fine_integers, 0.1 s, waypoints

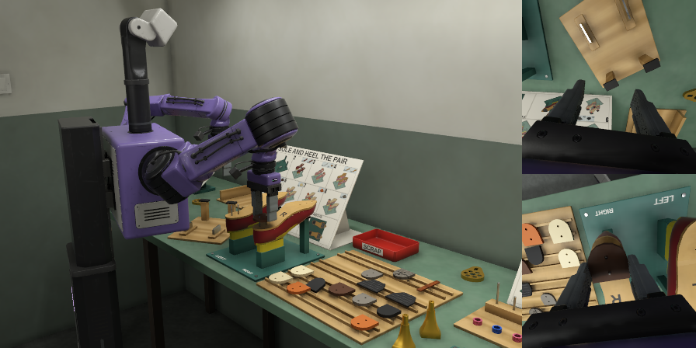R 355 -128 164, 0 0 -100, -27 96 0, 54. L 360 260 211, 0 0 -100, -14 99 0, 68. Base. Camera -201 -1443 621, 37 90 -23, 92 -39 -3
35472,-12774,16356,-4202,31117,18,5409,36010,26027,21078,2207,-31337,-49,6799,0,0,0

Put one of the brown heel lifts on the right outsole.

35475,-12744,14263,-4200,31129,41,5019,35983,25967,21054,2197,-31302,-11,6799,24,0,-9
